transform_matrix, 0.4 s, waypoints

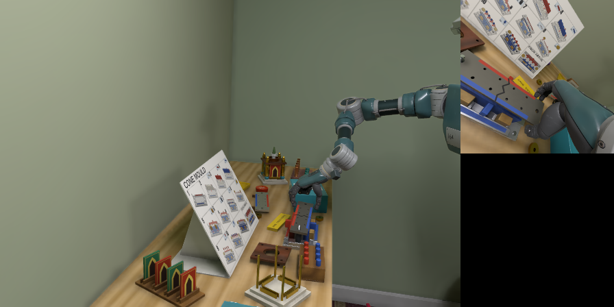R 545 -123 89, 2 -14 -99, 96 -29 6, 63, tips 15 8 125, 24 86 125, 7 86 126, -10 40 66, -22 40 59. Base. Camera 878 1292 617, -4 -97 -24, -100 3 3
matrix: 0.295 0.955 0.023 0.545 0.947 -0.289 -0.140 -0.123 -0.127 0.063 -0.990 0.089; gripper: 0.063; thumb: 0.015 0.008 0.125; index: 0.024 0.086 0.125; middle: 0.007 0.086 0.126; ring: -0.010 0.040 0.066; little: -0.022 0.040 0.059
base: 0.000 0.000 0.000

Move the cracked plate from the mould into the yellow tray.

matrix: 0.297 0.954 0.034 0.570 0.947 -0.289 -0.137 -0.046 -0.121 0.073 -0.990 0.079; middle: 0.007 0.085 0.126; little: -0.021 0.040 0.060
